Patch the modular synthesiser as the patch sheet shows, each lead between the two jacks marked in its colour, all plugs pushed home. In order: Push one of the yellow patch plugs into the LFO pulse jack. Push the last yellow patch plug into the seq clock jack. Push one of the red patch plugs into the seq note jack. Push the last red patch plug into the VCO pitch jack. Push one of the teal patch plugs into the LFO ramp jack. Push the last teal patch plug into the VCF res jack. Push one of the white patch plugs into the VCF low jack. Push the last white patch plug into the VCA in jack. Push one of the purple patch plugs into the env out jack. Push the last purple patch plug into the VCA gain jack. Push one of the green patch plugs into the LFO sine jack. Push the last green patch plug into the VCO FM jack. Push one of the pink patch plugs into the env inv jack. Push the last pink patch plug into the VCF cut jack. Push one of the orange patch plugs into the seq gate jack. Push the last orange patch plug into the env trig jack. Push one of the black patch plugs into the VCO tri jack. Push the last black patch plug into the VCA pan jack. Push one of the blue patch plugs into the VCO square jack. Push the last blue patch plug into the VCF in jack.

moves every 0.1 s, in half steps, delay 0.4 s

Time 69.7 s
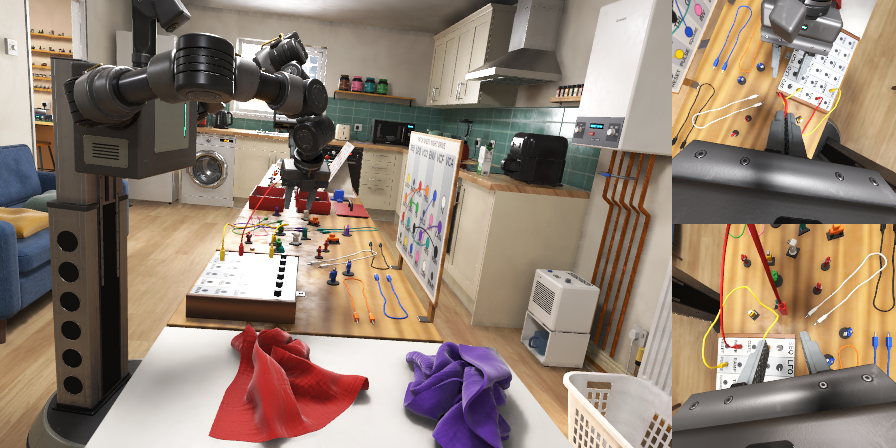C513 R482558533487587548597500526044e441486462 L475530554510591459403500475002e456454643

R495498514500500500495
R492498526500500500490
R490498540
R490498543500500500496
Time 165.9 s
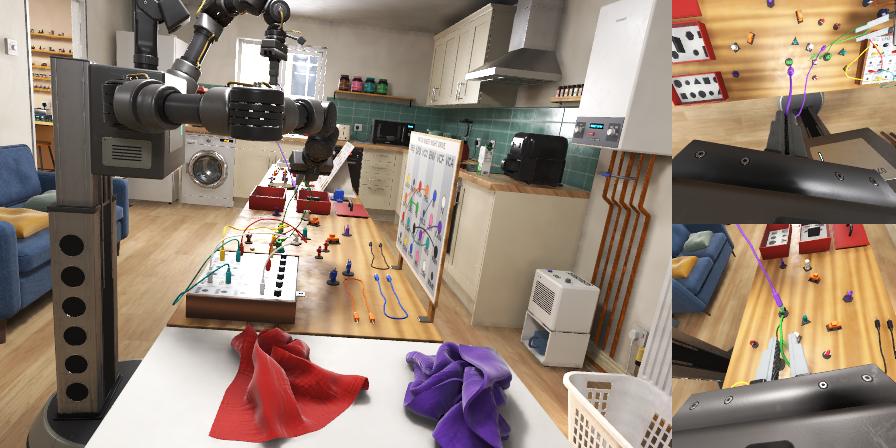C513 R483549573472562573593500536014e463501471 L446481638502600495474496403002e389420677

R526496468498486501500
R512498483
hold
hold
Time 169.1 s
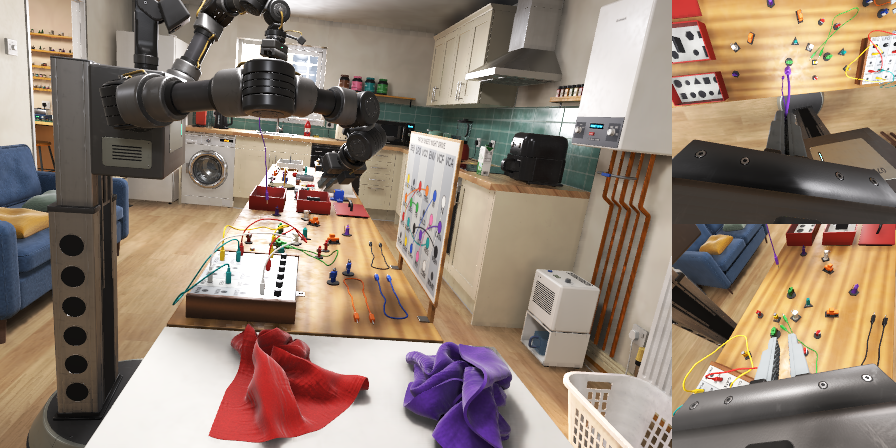C513 R495547558457562566584500554014e466491480 L446481638502600495474496403002e389420677

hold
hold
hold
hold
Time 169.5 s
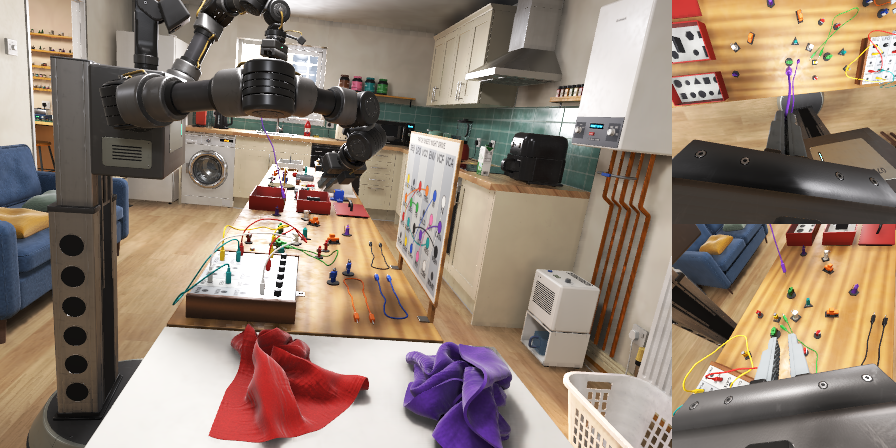C513 R495547558457562566584500554014e466491480 L446481638502600495474496403002e389420677

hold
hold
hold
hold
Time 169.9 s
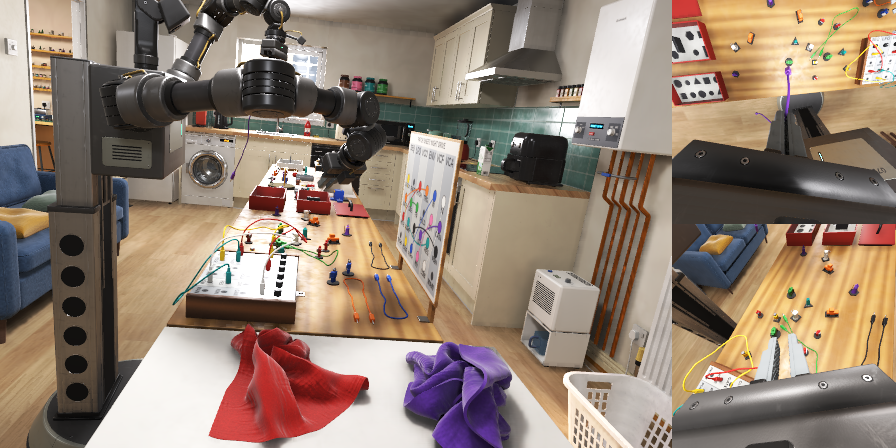C513 R495547558457562566584500554014e466491480 L446481638502600495474496403002e389420677

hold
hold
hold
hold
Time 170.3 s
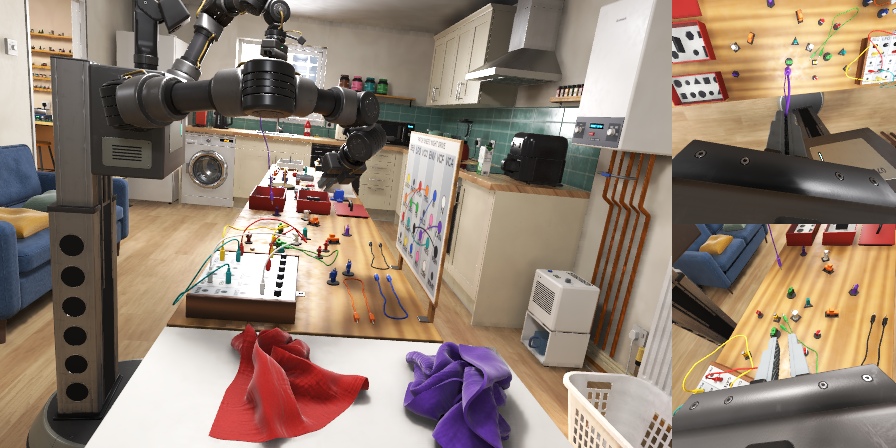C513 R495547558457562566584500554014e466491480 L446481638502600495474496403002e389420677

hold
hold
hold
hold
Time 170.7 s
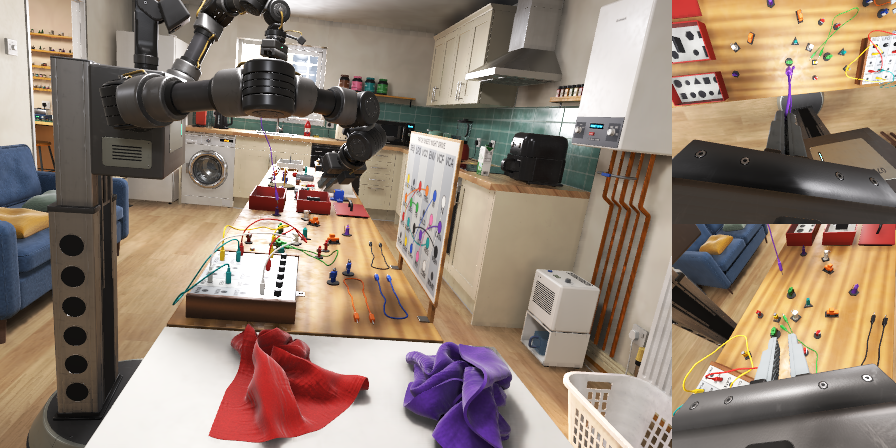C513 R495547558457562566584500554014e466491480 L446481638502600495474496403002e389420677

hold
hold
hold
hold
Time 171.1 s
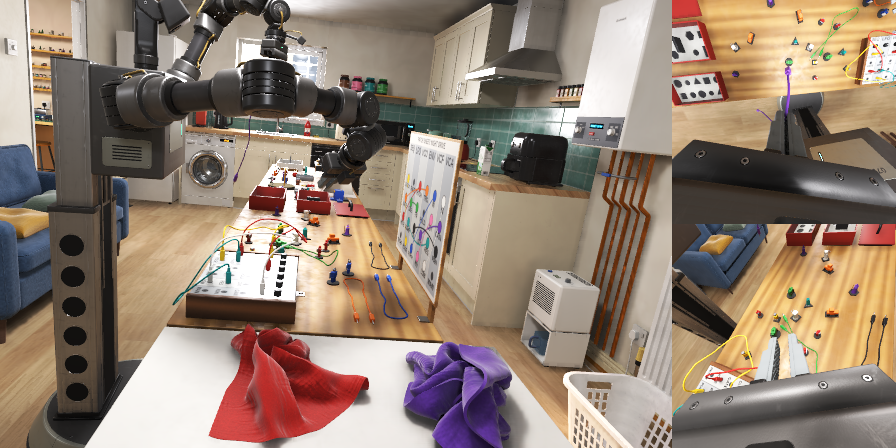C513 R495547558457562566584500554014e466491480 L446481638502600495474496403002e389420677

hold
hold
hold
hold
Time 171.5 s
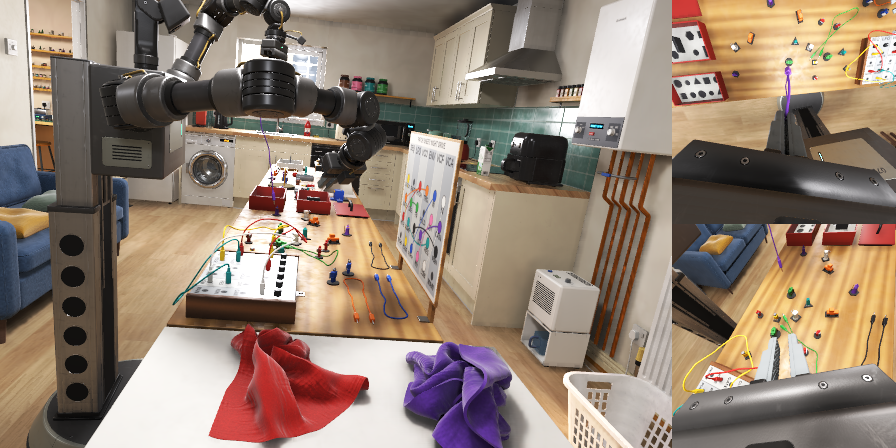C513 R495547558457562566584500554014e466491480 L446481638502600495474496403002e389420677

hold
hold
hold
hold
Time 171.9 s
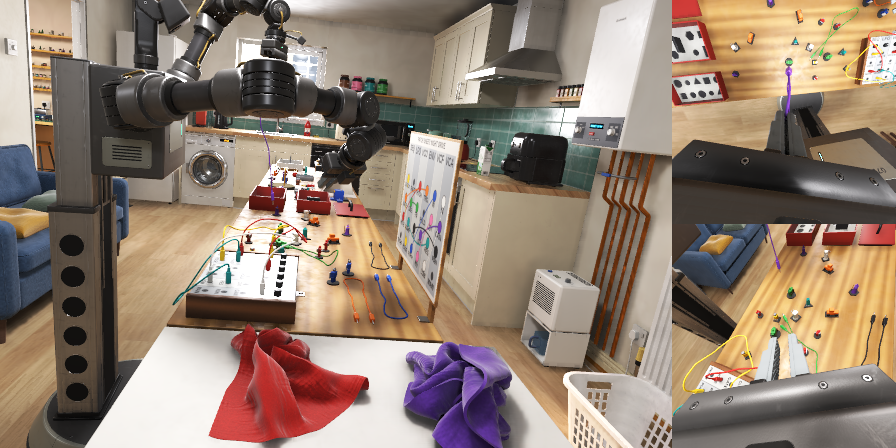C513 R495547558457562566584500554014e466491480 L446481638502600495474496403002e389420677

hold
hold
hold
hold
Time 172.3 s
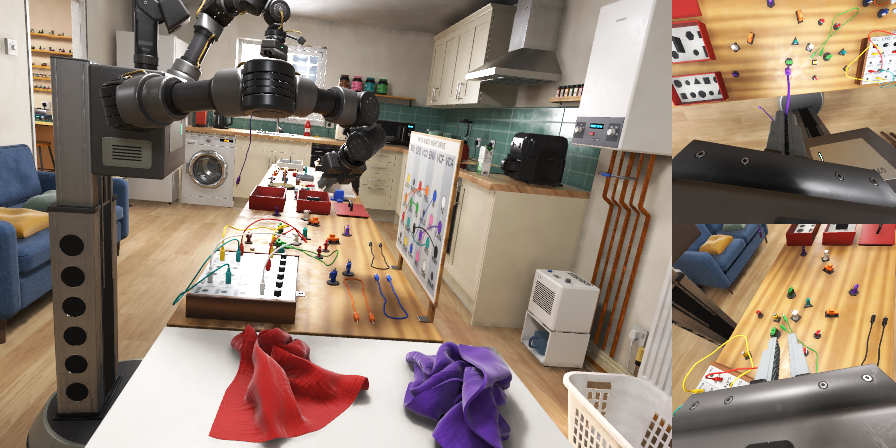C513 R495547558457562566584500554014e466491480 L446481638502600495474496403002e389420677

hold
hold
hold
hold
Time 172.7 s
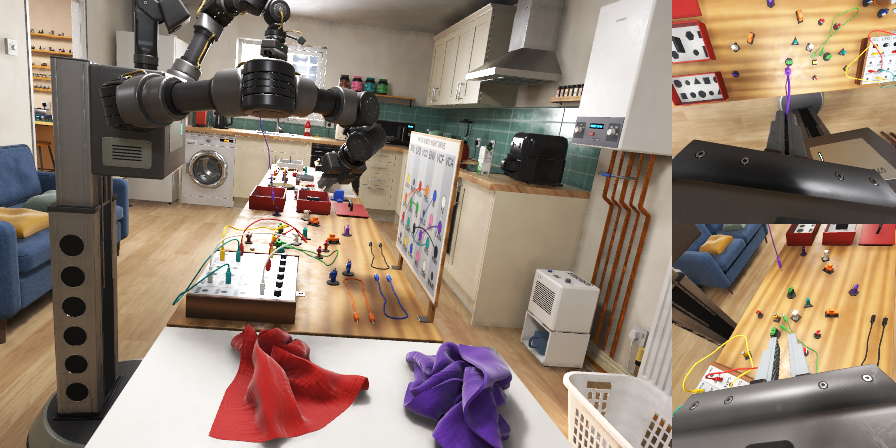C513 R495547558457562566584500554014e466491480 L446481638502600495474496403002e389420677

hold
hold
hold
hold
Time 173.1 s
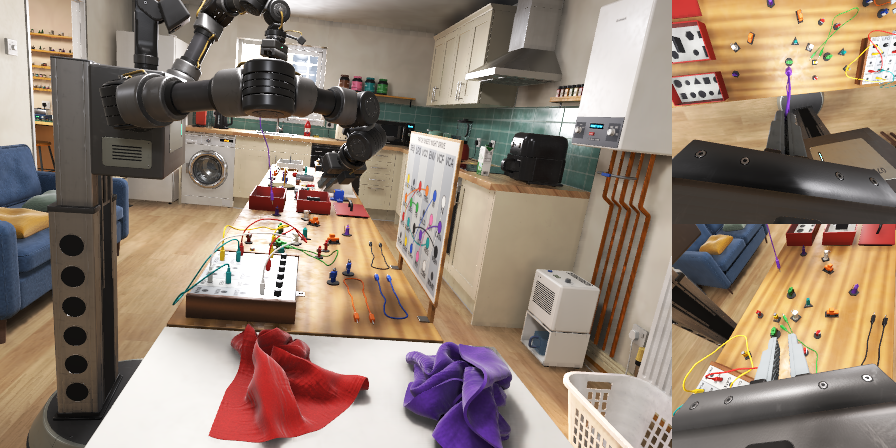C513 R495547558457562566584500554014e466491480 L446481638502600495474496403002e389420677

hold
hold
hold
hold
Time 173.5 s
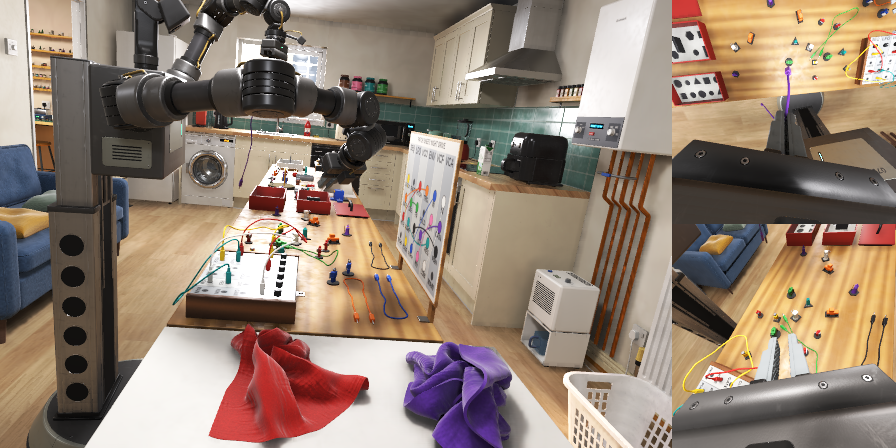C513 R495547558457562566584500554014e466491480 L446481638502600495474496403002e389420677

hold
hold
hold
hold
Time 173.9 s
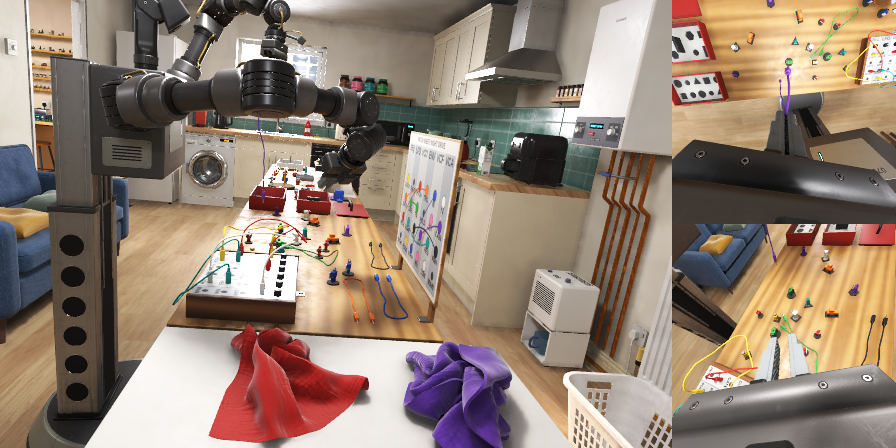C513 R495547558457562566584500554014e466491480 L446481638502600495474496403002e389420677

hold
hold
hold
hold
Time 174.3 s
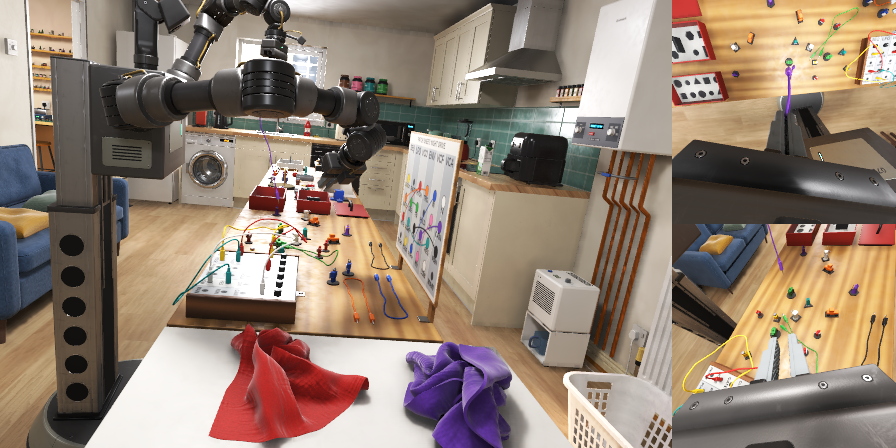C513 R495547558457562566584500554014e466491480 L446481638502600495474496403002e389420677

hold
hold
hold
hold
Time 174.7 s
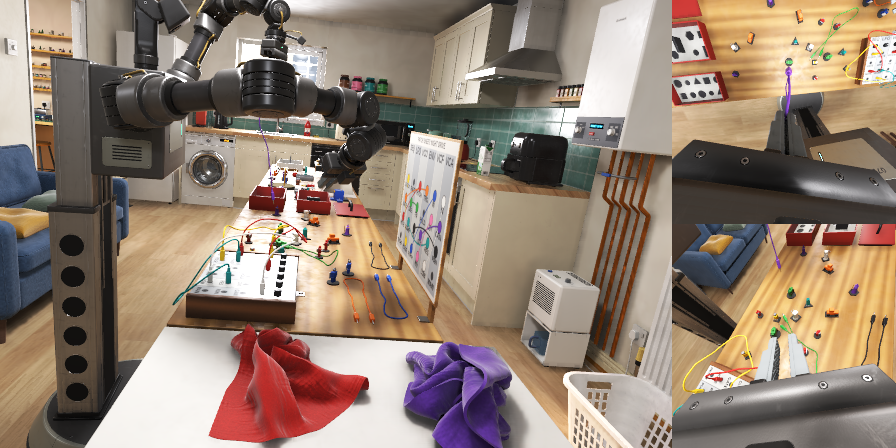C513 R495547558457562566584500554014e466491480 L446481638502600495474496403002e389420677

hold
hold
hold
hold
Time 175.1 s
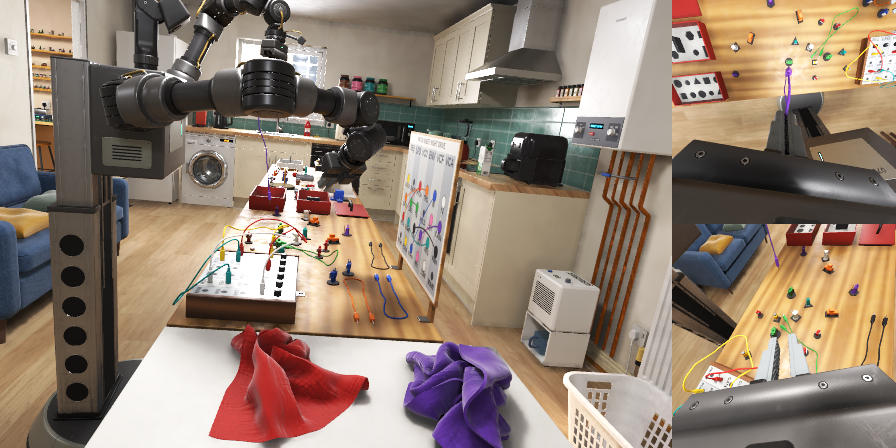C513 R495547558457562566584500554014e466491480 L446481638502600495474496403002e389420677

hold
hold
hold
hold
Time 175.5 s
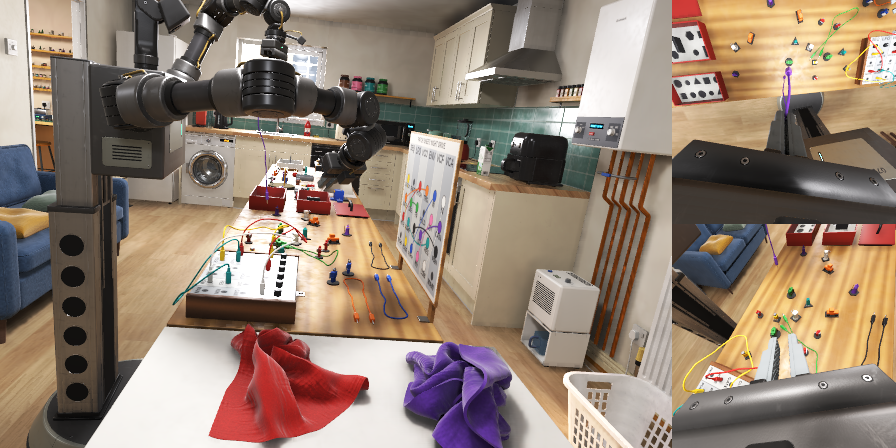C513 R495547558457562566584500554014e466491480 L446481638502600495474496403002e389420677

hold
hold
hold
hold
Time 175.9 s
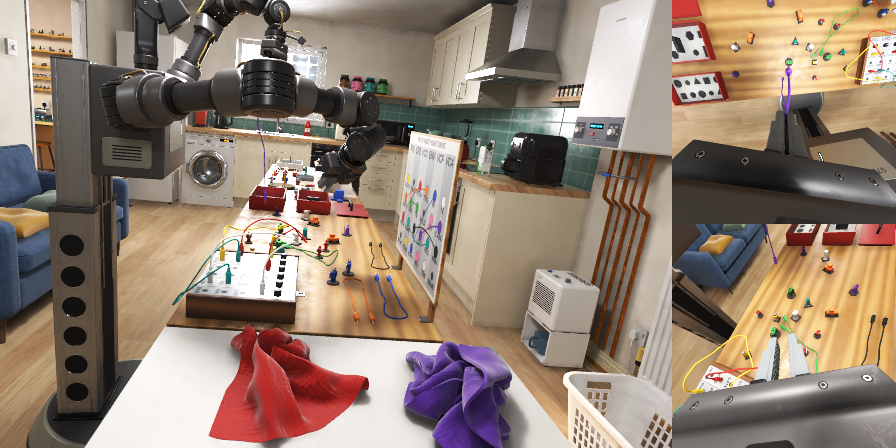C513 R495547558457562566584500554014e466491480 L446481638502600495474496403002e389420677

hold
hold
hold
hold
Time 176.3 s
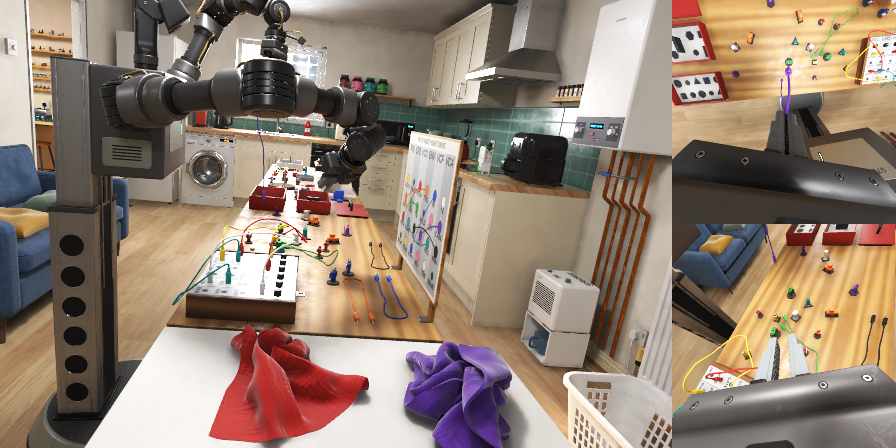C513 R495547558457562566584500554014e466491480 L446481638502600495474496403002e389420677

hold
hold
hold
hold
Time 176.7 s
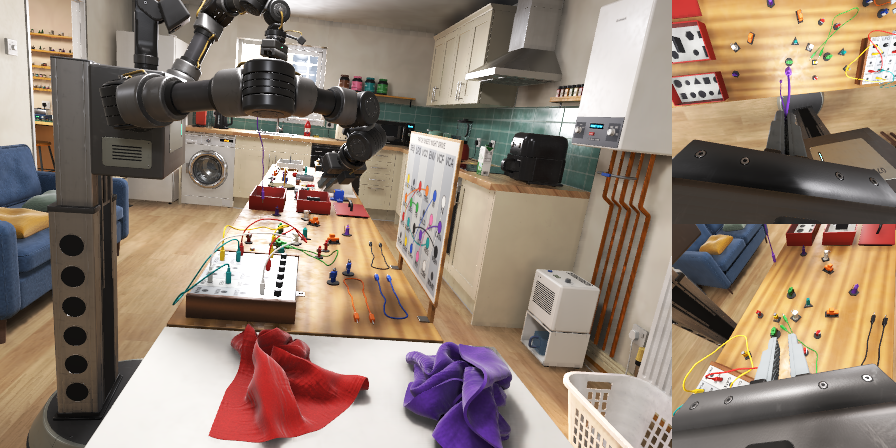C513 R495547558457562566584500554014e466491480 L446481638502600495474496403002e389420677

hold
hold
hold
L497500502 B500500499
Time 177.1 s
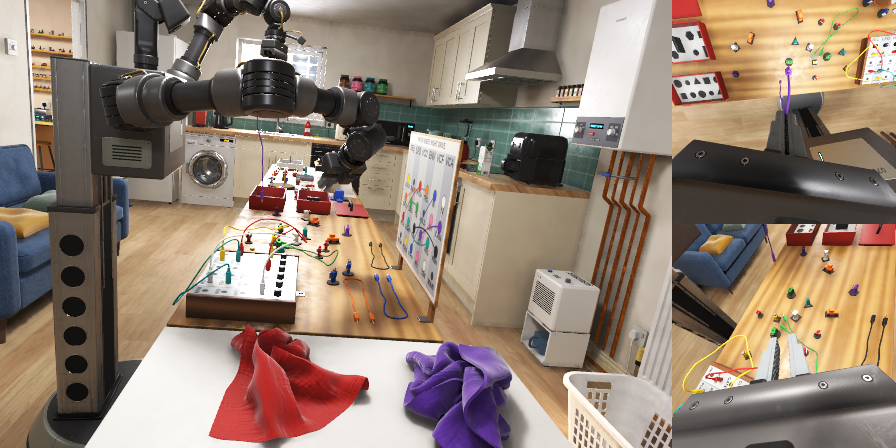C513 R495547558457562566584500554014e466491480 L446481638502600495474496403002e389420677

R499500496 L498500504 B500500496
R498500491 L496500505500498500500 B500500492
R498500487500502500500 L496500505 B500500489
R497500482500504500500 L493498508500496500500 B500500486
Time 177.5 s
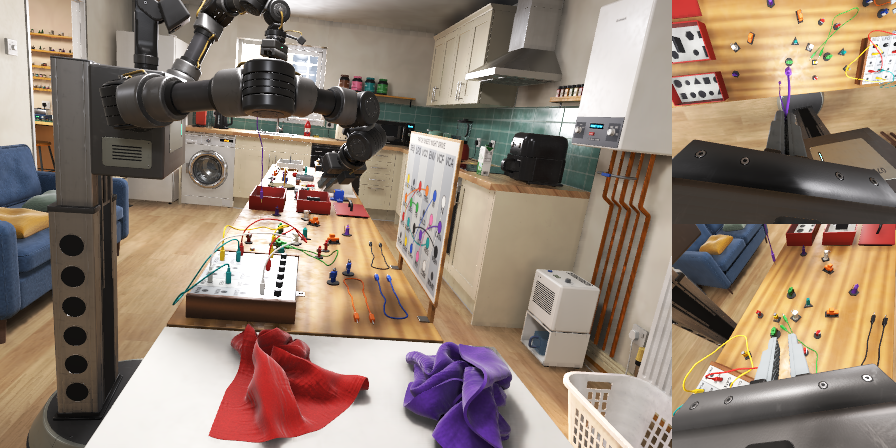C513 R495547558457562566584500554014e466491480 L446481638502600495474496403002e389420677

R495500484 L491498512500496500500 B500500484
R496498485500502500500 L489498516500494500500 B500500481
R497498490500502500500 L487500520500494500500 B500500480
R497500490 L485500524500494500500 B500500478
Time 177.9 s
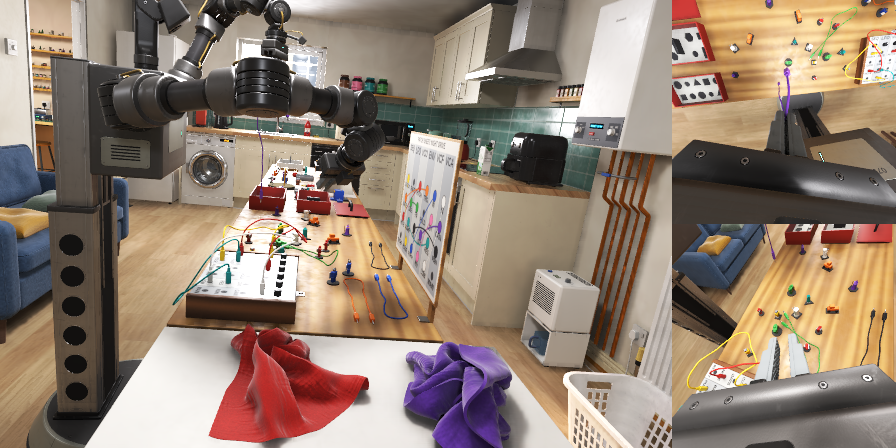C513 R494547552460562568586500551014e462491475 L447482637502600495473496404002e391421677

R497500492500502500500 L483500528500492500500 B500500477
R498500494 L482500529500492500500 B500500476
R498500494500502500500 L480500530501490502500 B500500476
L481500532501490502500 B500500476
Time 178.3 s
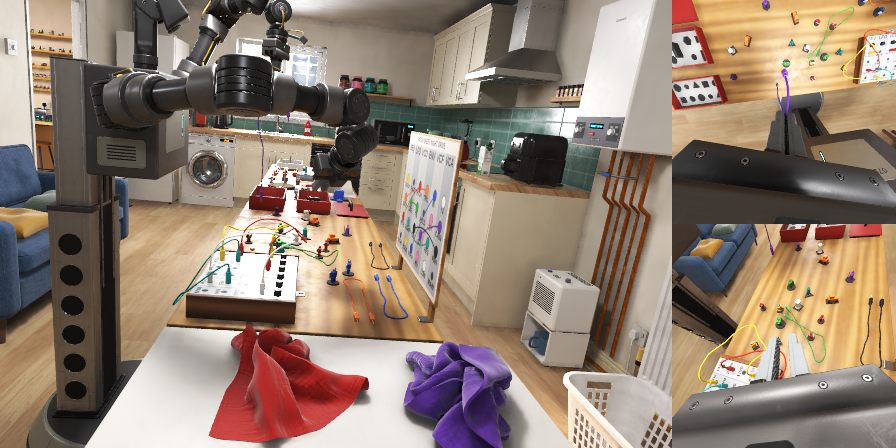C513 R492547541465562570590500544014e455491466 L448481635502600495471496404002e394421679

L481500532500490500500 B500500477
L481500532500490500500 B500500478
R501498504 L480500533500490500500 B500500479
L481500532500490500500 B500500480
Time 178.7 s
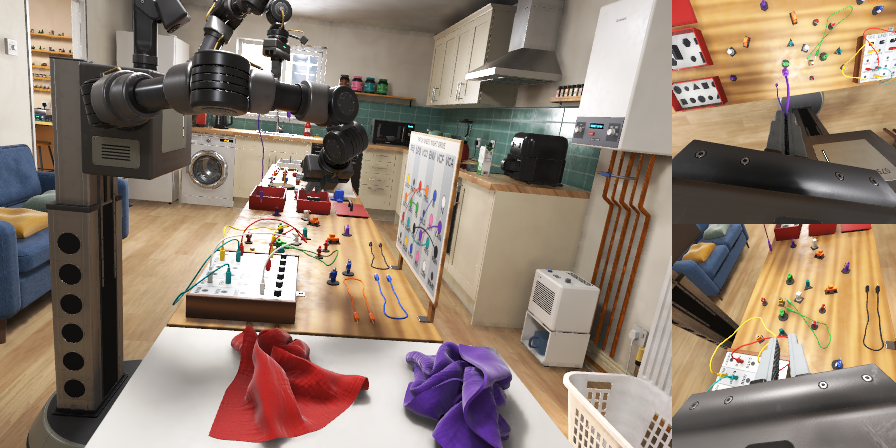C513 R488547530471562573593500537014e446492458 L448481635502600495470496405002e398422680

R502500506500498500500 L482500529500492500500 B500500482
R503500508 L485498526500492500500 B500500485
R506500511500498500500 L484498525501492502500 B500500488
R505500514500498500500 L487500522500494500500 B500500490
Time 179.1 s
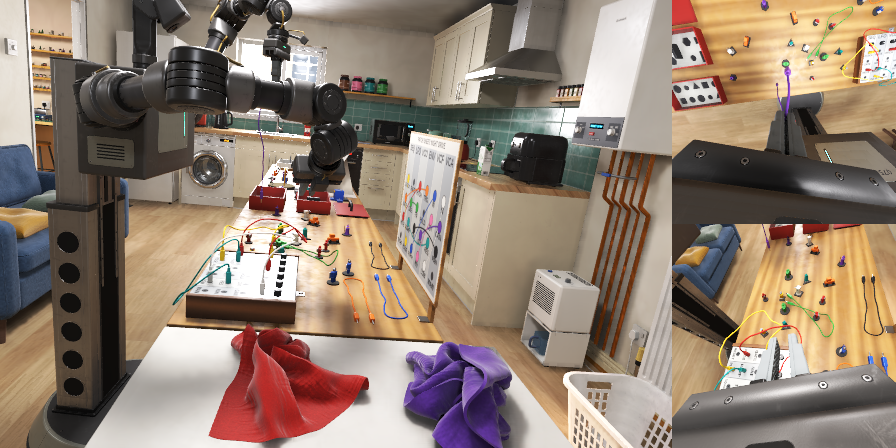C513 R485547523475562575595500531014e438492453 L448482635502600495471496404002e401423683

R505500514500496500500 L489500518500496500500 B500500493
R505500514 L492500516500496500500
R508498514500496500500 L492500513500496500500
R505500514 L493500510500496500500
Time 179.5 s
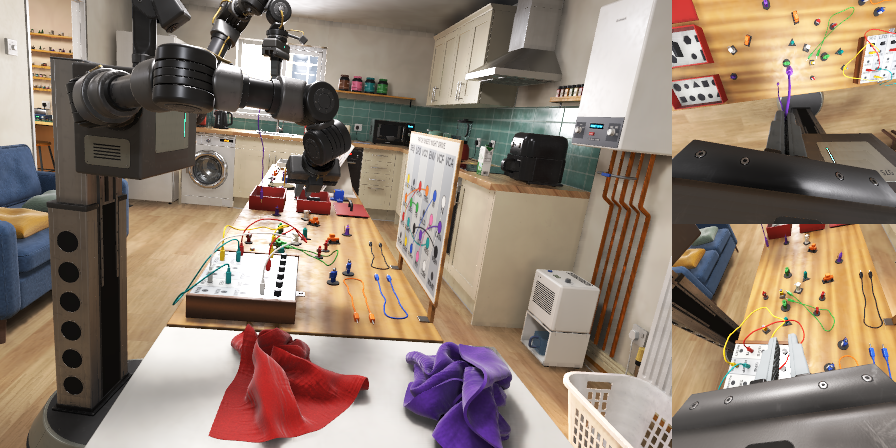C513 R484547519477562575596500529014e435491451 L447481636502600495472496404002e402424685

R503500510 L495500506
R501500504
hold
hold
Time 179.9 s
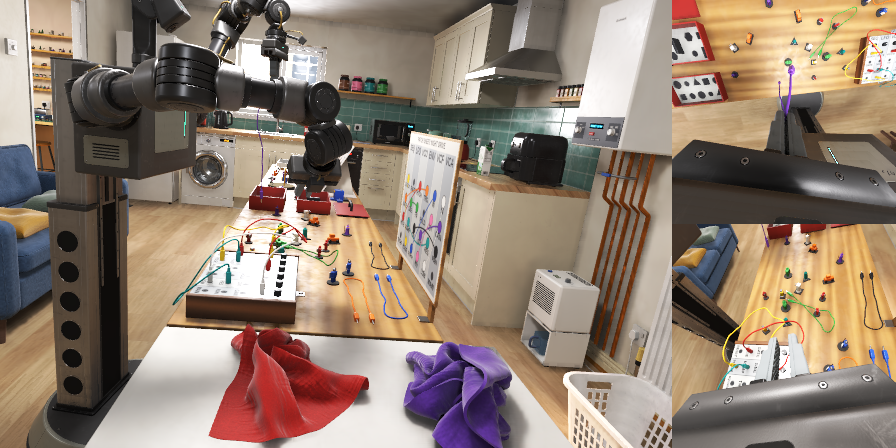C513 R484547521475562575595500531014e436491454 L446482638502600495474496404002e401425687

hold
hold
hold
hold
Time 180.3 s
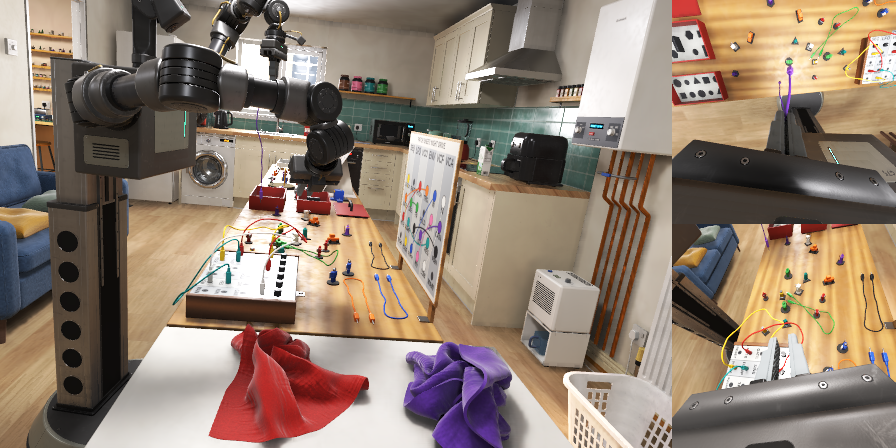C513 R485547522475562575595500531014e437491454 L446481638502600495474496403002e400425687

hold
hold
hold
R497504512500508500500 L504498492499500498500
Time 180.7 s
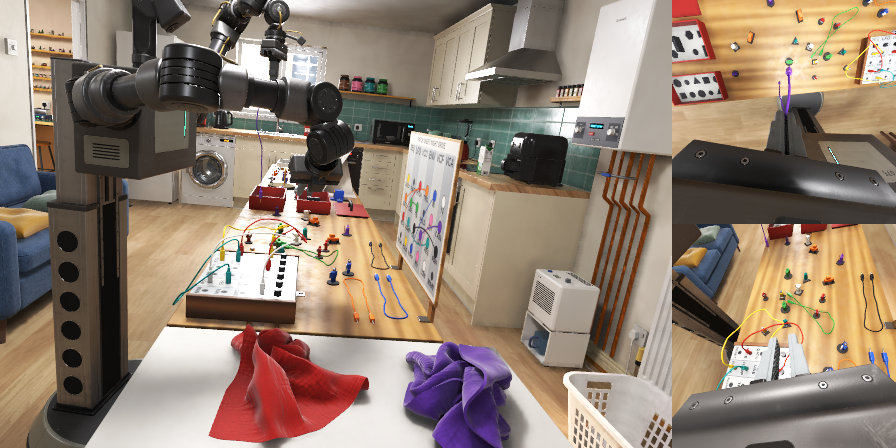C513 R485547522475562575595500531014e437491454 L446482639502600495474496403002e400425687

R495510524500516500540 L507496482499502496500e497494490
R493516533500524500540 L511494469500504493500e501492484
R491516534500528500540 L514492459498504491500e504492482
R491514532502526499540 L518492451497504490500
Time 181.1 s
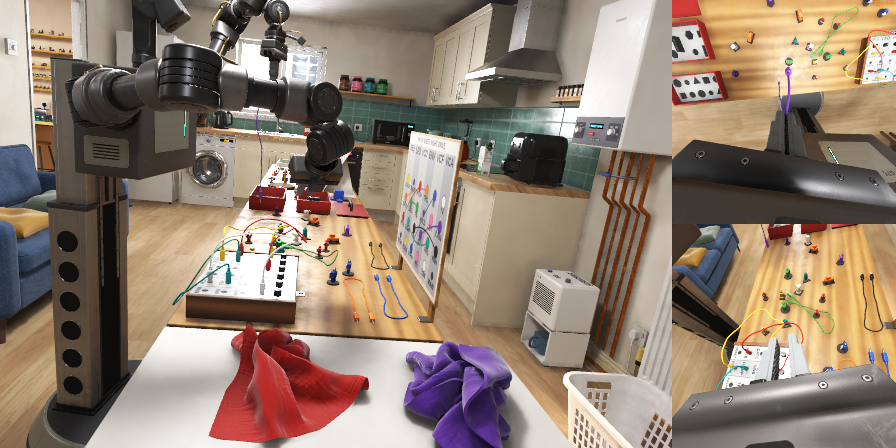C513 R485547523476562575596500530014e436492454 L446481638502600495474496403002e401425687

R495508526502520499540 L523492447496506488500
R498504517500512500540 L528490438496506485500
R499502506500506500532 L533488427495508484500
R500500500 L535484413494508482500
